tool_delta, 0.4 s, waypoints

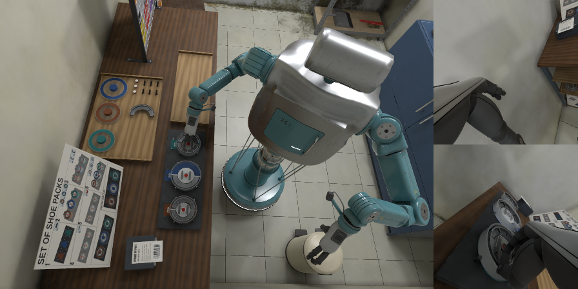R -27 1141 558, -13 99 -11, -22 -14 -96, 0, tips 18 40 106, 19 51 108, 6 44 74. L 430 906 66, 0 100 0, 52 0 86, 96, tips 15 12 123, 21 -106 124, 4 -106 125. Base. Camera 1176, 8 90 42, 100 -9 0

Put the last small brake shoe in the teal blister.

R499502491500500500500t500502498i501497497m500500496 L501500500500500500500 B500500500
